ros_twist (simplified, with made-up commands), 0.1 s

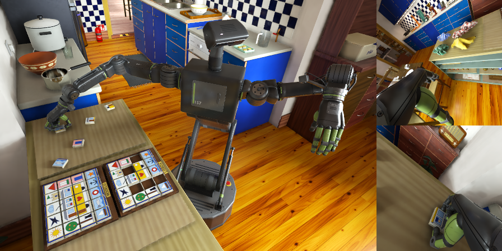R 341 -731 12, 0 0 -100, 75 -66 0, 28, tips 16 17 107, 16 77 108, 7 43 74, -10 40 66, -21 39 59. L 325 429 312, 0 0 -100, -100 0 0, 96, tips 15 12 123, 21 -106 124, 4 -106 125, -13 -107 122, -28 -104 102. Base. Camera 1016 185 813, -75 -23 -62, -32 95 4

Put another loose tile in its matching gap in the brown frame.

right_twist: {linear: {x: 0.000, y: 0.000, z: 0.000}, angular: {x: 0.00, y: 0.00, z: 0.00}}
right_gripper: {position: 0.027}
right_thumb: {thumb_x: -0.013, thumb_y: 0.004, thumb_z: 0.005}
right_index: {index_x: -0.002, index_y: -0.011, index_z: -0.003}
right_middle: {middle_x: 0.000, middle_y: 0.000, middle_z: -0.011}
right_ring: {ring_x: 0.000, ring_y: 0.000, ring_z: 0.000}
right_little: {little_x: 0.000, little_y: 0.000, little_z: 0.000}
left_twist: {linear: {x: 0.000, y: 0.000, z: 0.000}, angular: {x: 0.00, y: 0.00, z: 0.00}}
left_gripper: {position: 0.096}
left_thumb: {thumb_x: 0.000, thumb_y: 0.000, thumb_z: 0.000}
left_index: {index_x: 0.000, index_y: 0.000, index_z: 0.000}
left_middle: {middle_x: 0.000, middle_y: 0.000, middle_z: 0.000}
left_ring: {ring_x: 0.000, ring_y: 0.000, ring_z: 0.000}
left_little: {little_x: 0.000, little_y: 0.000, little_z: 0.000}
cmd_vel: {linear: {x: 0.000, y: 0.000}, angular: {z: 0.00}}
